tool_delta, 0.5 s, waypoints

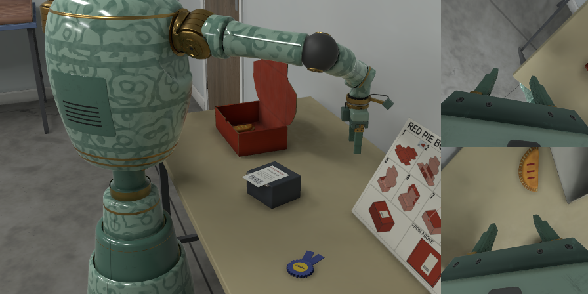R 382 727 1543, 1 100 1, -4 1 -100, 77. L -266 690 2165, -1 100 0, 72 1 -70, 67. Base. Camera 1638, -1 43 90, 100 2 0

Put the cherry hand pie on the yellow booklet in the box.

R588556548500500511500 L500500500499500500500 B500500500
